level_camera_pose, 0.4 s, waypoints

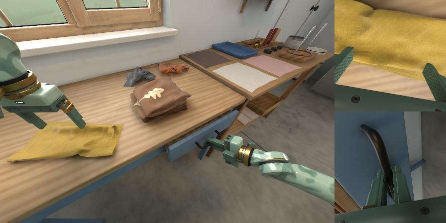R 188 447 246, -64 45 62, 23 89 -40, 11. L -317 265 205, 0 100 0, -100 0 -1, 110. Base. Head 6 46. Camera 1129, 0 72 70, 100 0 0
R547612311436545562523589460011 L421566301500600500400500499110 B500500500 E500500

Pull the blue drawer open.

R568612276440544568521590460006 E500499
